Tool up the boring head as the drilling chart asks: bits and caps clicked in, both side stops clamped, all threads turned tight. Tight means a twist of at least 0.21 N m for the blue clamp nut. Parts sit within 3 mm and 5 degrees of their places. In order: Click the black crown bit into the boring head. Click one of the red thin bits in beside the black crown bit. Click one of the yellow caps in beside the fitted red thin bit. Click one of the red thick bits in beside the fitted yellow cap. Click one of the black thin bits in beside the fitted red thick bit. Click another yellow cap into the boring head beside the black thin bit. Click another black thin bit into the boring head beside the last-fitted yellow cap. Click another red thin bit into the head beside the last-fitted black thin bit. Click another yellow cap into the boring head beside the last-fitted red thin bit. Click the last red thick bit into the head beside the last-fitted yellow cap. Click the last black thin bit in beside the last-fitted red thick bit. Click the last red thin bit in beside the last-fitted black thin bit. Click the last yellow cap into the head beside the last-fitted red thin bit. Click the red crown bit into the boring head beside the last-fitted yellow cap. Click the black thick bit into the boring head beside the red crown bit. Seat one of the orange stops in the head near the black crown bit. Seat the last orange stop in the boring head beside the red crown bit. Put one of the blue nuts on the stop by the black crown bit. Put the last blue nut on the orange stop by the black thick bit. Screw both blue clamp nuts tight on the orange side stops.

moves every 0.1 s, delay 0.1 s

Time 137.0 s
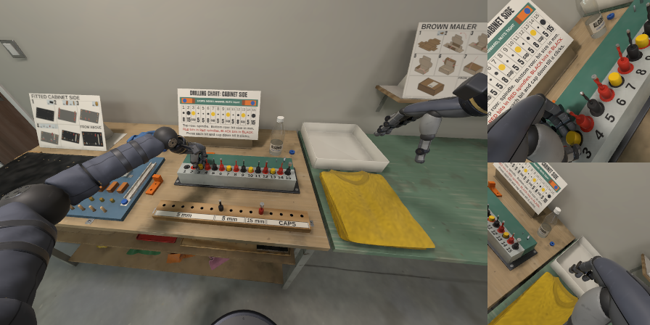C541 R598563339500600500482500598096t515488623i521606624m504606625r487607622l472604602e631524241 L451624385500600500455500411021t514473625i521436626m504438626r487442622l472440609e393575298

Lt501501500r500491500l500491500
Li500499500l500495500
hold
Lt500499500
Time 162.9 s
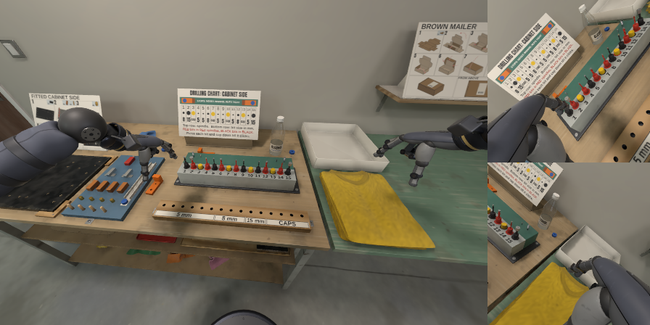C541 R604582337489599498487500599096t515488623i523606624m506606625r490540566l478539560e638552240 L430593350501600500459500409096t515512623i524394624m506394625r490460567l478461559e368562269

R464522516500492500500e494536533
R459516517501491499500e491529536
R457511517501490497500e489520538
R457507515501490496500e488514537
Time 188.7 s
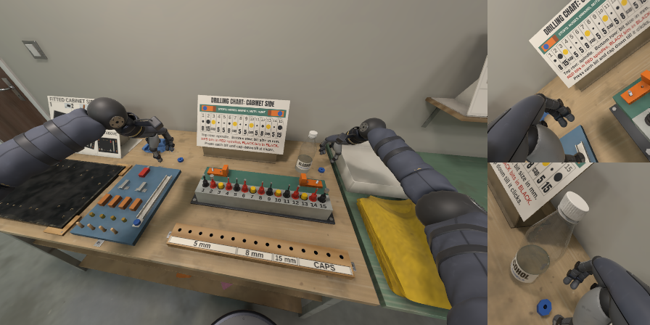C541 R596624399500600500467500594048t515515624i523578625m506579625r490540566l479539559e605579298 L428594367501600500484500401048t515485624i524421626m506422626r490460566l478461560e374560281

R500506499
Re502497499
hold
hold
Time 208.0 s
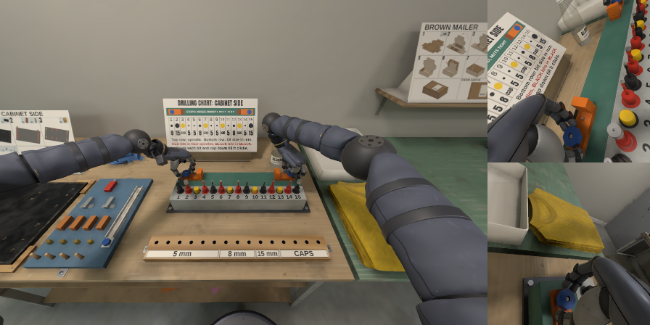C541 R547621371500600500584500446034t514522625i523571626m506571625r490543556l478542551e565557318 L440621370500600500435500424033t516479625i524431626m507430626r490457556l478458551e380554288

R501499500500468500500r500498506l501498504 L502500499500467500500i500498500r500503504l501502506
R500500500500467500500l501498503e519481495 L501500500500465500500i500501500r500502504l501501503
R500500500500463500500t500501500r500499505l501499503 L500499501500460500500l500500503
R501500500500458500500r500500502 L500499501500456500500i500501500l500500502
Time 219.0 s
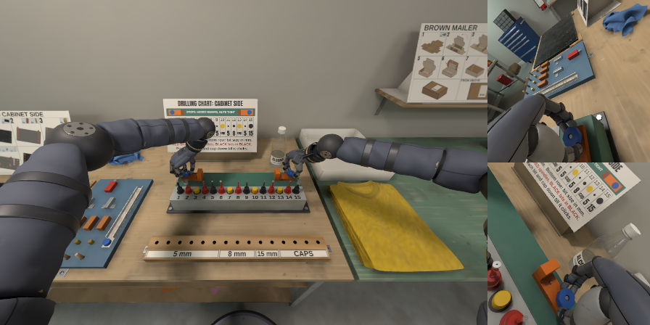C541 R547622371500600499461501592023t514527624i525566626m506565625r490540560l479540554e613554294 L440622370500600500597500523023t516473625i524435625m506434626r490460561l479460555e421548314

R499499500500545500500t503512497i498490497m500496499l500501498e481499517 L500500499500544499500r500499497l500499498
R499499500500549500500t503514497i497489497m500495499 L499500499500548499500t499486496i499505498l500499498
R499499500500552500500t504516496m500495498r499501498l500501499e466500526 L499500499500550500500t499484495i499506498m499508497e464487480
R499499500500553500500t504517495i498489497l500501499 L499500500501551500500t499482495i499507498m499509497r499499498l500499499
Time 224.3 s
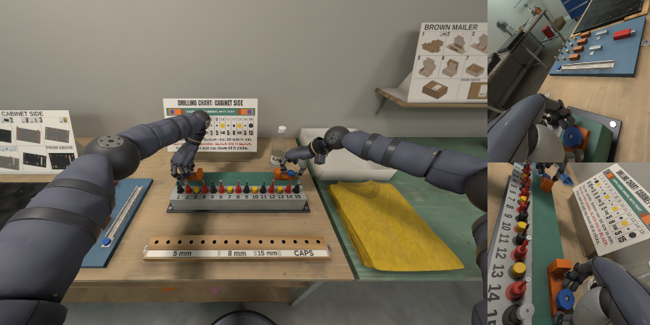C541 R547621371500600500417500555038t515520624i524573626m506573625r490540566l479539560e613558296 L440621370500600500564500577038t515480625i524426625m507427625r490460566l479461560e431557317

Ri500494499m500496500 L500500500500501500500t500494500i500504500m500506500
R499500499500501500500t500504500i500494499m500496500 Lt500495500i500504500m500506500
Rt500504500i500499500m500496500 L500499499500501500500t500495500i500504500m500506500
R501500500500501500500t500499500m500496500 L500499500500502500500t500500499i500504500m500500499
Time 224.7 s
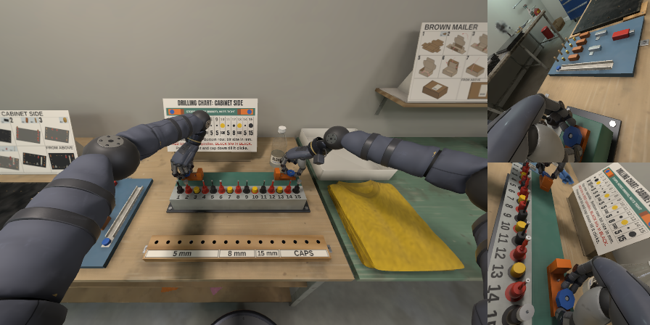C541 R547621371500600500417500556028t515525624i524567625m506569625r490540566l479539560e613558296 L440621370500600500565500576027t515474625i524431625m507432626r490460566l479461560e431557317

R501500500500502500500t500502500i499499500m500499500 L500500500500503500500i500505500
R500500500500506500500t501508498i499495499m500497499r500501498l500500498 L500500500500505500500t500492498i499502499m499506498r500500499
R500500500500516500500t501510498r500500497l501500497 L500500500500515500500t501485497i499504499m499509498r500500497l500500498
R501500500501526500500t501511497i499494498m500495498r500500497 L500499500500527500500t500487498i499503499m500507499l501500497
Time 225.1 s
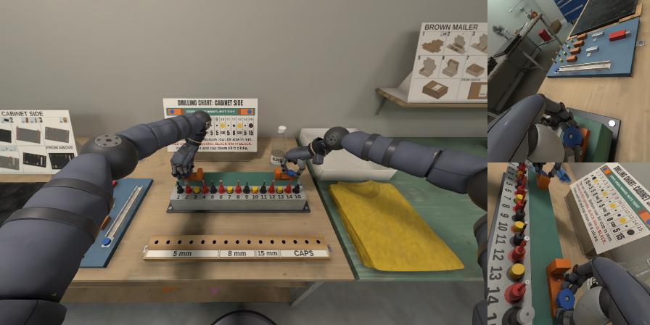C541 R547621371500600500420500560026t515526624i524567626m506567625r490540565l479539559e613557295 L440621370500600500568500573026t515475624i524434626m507433625r490460566l479461560e430557316

R500499499501531500500t502511497i499494498r500500497l501501497 L500499499500532500500t500487497i499504499m500508498r500500497
R499499499500533500500t502511497i499492498m500495498r500500497 L499500499500532500500i499505499m500508497r500500497l501499497e481484495
R499499499500533500500i499491498r500500497l500500498e497497503 L499500500500532500500t498487497r500500497
R499499500500535500500t503514497i499490498m500494498r500500497l500500498 L500500500500535500500r500500497l500500498
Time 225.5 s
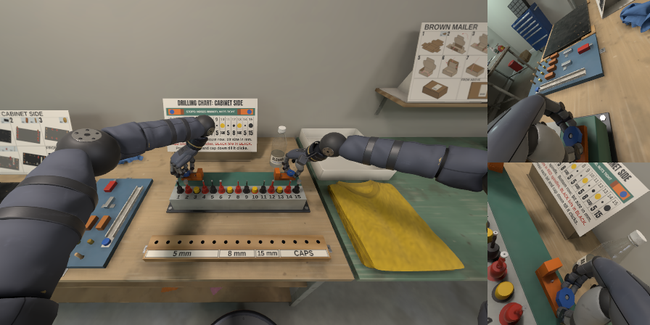C541 R547622371500600500451500587023t514528624i524567625m506566625r490540561l479540555e613552294 L440621370500600500593500538023t517473625i524434625m506434626r490460562l479461556e422552315

R499499500500540500500t504515496i498489497m500493498l500500498 L500500499500540500500r500500497l500500498
R499499500500545500500r500501497l500501498 L499500499500545500500e470484487
R499499500500549500500t504516496l500501498 L499500500500548500500r500499497l500499498
R499499500500552499500i498490497e464500527 L499500500500551500500t498485496i499505498m500509497l500499498
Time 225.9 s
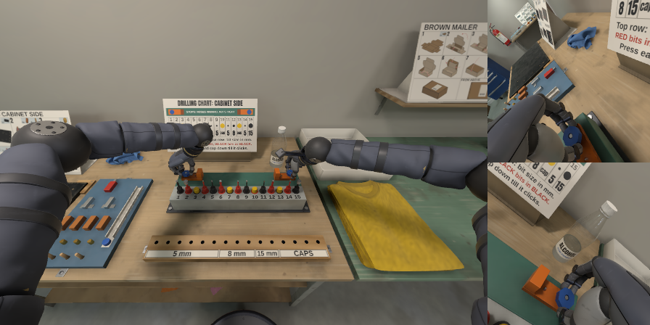C541 R547622371500600500506500600022t514528624i524566625m507565625r490540558l479540553e609553299 L439621370500600500598500480023t517473625i524434625m506434626r491460559l479460553e412546310

R499499501500553499500m499494498r499501499l500501499 L499500500500552500500t498484495i499506498
R499499501500553499500 L499500500500552499500t498482494i499507498m500510496r499499499l500499499e461493474
R499499501500553500500 L499500500500552499500
R500499500500552500500m500495498r500502499e459509520 L500500500500551500500m500511496r499499499
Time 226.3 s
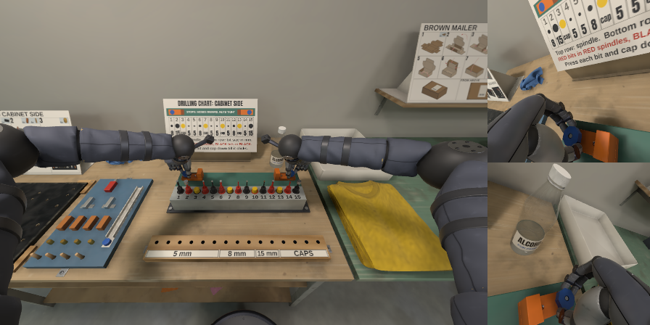C541 R547622371500600500573500568023t514527624i524565625m506564625r490541557l478541551e594555309 L440621370500600500557500418023t517472624i523434625m506434626r490459557l479459552e396542301

R500499500499550500500 L499499500500549500500t497483495r500498499
R500499500499547499500e460498513 L499500500500547499500e481497481
R500499500499541500500e464489510 L499500500500540499500e491497490
R500499500500534500500e469488507 L499499500500533499500e496497495
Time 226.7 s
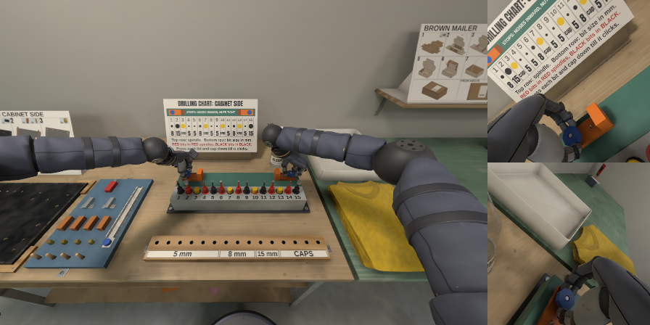C541 R547622370500600500600500503023t513527624i524565625m506564625r490543556l478542551e578557315 L440622370499600499488499401023t516472624i524434625m506434626r490457556l478458551e385542292

R500499500500530500500t506517495e474494505 L499500500500529499500e494508496
R500499500500529500500 L499499501500528499500e490524495
R500499500499530501500 L500499501500529499500e490536496
R500499500499531501500 L500499501500530499500e495540500
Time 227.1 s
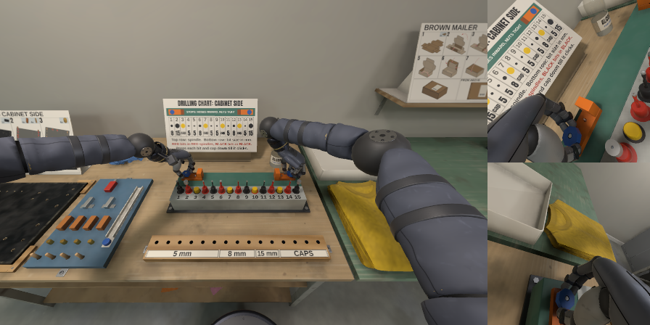C541 R547622371501600501588500453022t514527624i524565625m506564625r490543556l478542551e565556318 L440621370500600500440500420023t515472624i524434625m506433626r490457556l478458551e381549289

R501499500500524500500 L500499501500523499500
L499499500500511500500
R501499500500503501500 L500499500
L500499501500500500500
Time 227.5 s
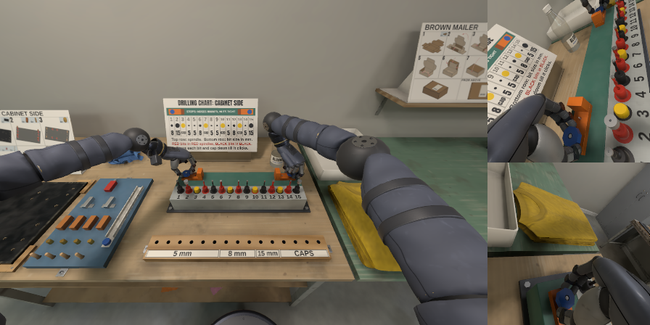C541 R547622371501600501573500431023t514528624i524566625m506565625r490543556l478542551e562558318 L440621370500600500422500438023t515472624i524435625m507434626r490457556l478458551e381556289

Lt499486496i499505499m499511496
Rm500495498 Lt499489497i500503499m500509496
R501499500499499501500t503508498i499495499m500498499 L500499500500499500500t499495499i500502500m500504499
Rt500499500i500501500m500501500 L500500500500498500500t500499500i500500499m501500500
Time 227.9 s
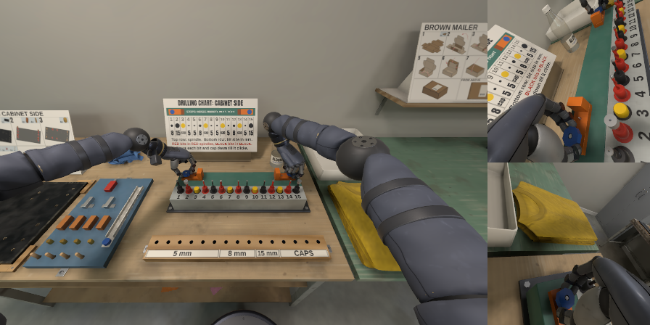C541 R547622371501600501572500431023t514528624i524566625m506565625r490543556l478542551e561559318 L440621370500600500421500438023t515473624i524434625m506434626r490457556l478458551e381556290

R501499500499498501500t500498500i500502500m500502500 L500500500500497500500t500501500i500498500m500498500
R501500500500497500500t500497500i500503500m500503500 L500500500500497500500t500502500i500497500m500497500
R500500500500489500500t500497500i500504500m500503500 L500500500500490500500t500503500i500496501m500496500
R500500500499477501500t501495500i500505500m500505500r500498502l500499501 L500500500500478501500t500506499i500494500m500494499r500502502l500501501
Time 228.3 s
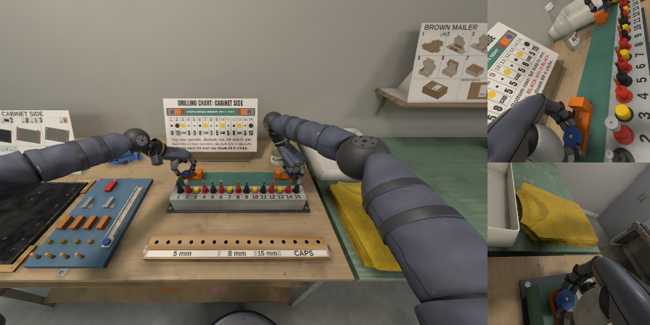C541 R547621371501600501574500433028t513525624i524568626m506567625r490543556l478542551e562558318 L440621370501600500424500435028t515475625i524432625m507431626r490457556l478458551e381556289

R500500499499470501500t501496500m500505500r500497504l501497503 L500500499500470500500t500505500m500496500r500501504l501503503
R500500499500468500500r500498507l501498505e519485497 L501499499500468500500t500503500i500498500m500498500r500503504l500502505e499493498
R500500499500467500500i500501500 L501500499500468500500r500501506
R499499500500466500500t501500500r500500504l500500502 L500500500500467500500r500501503l500500502
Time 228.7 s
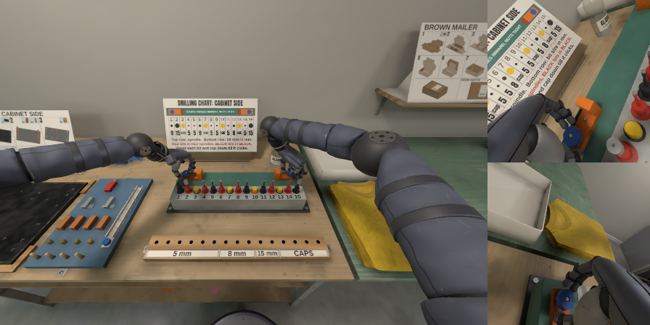C541 R547622371500600500594500467037t514520624i524573626m506573625r490540560l479539554e569554317 L439621370500600500453500412038t515480624i524427625m507426626r490459559l479461554e380551288

R500500500500463500500r500500502l500500502 L500500501500463500500r500500502l501500502
R500500500500458500500r500500502e528485491 L501499501500458500500r500500502
R501500500500454500500r500500502l500500502 L501500500500453500500i500499500
R501500499499450500500m501500500r500500502e537486484 L501500500500450500500r500500502l500500502
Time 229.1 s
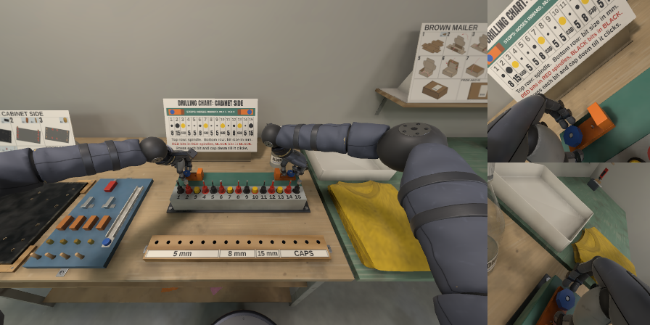C541 R547622371501600500597499522038t515520624i524573626m506573625r490540564l478539557e579548314 L440622370500600500505500400038t515480625i524427626m507426626r490460563l479461557e384551292

R500500499499449500500l500500502 L500500500500449501500r500500502e535500529
R500499500500448501500e539492479 L500500500499448501500
R500500500500448501500 L501500500499448500500
R501500500500448500500l501500500e538498475 L501500499499448500500
